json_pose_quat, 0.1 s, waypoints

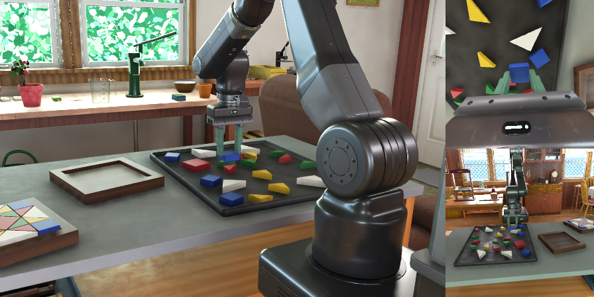R 570 -43 952, 0 -1 -100, 6 100 -1, 40. Base. Camera -445 547 1278, 84 -47 -26, -48 -87 2
{"arm": {"position": [0.570, -0.043, 0.952], "rotation": [0.000, -0.032, -0.999, 0.004], "gripper": 0.040}, "base": [0.000, 0.000, 0.000]}

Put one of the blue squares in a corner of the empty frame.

{"arm": {"position": [0.603, 0.055, 0.952], "rotation": [-0.001, -0.029, -1.000, 0.002], "gripper": 0.036}}
